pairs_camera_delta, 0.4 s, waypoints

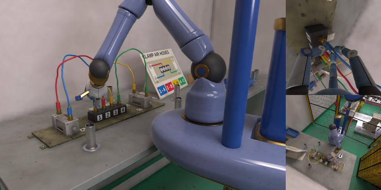R -216 15 1037, -25 43 87, -22 -90 38, 14, tips 0 -22 147, 10 5 148, -10 6 148. Base. Camera 428, -1 -96 -29

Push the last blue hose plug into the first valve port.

position x=+0 y=+3 z=+1 grip=-14 thumb thumb_x=+0 thumb_y=+19 thumb_z=-8 index index_x=-22 index_y=-13 index_z=-15 middle middle_x=+22 middle_y=-13 middle_z=-15 | base forward=+0 left=+0 turn_left=+0.0
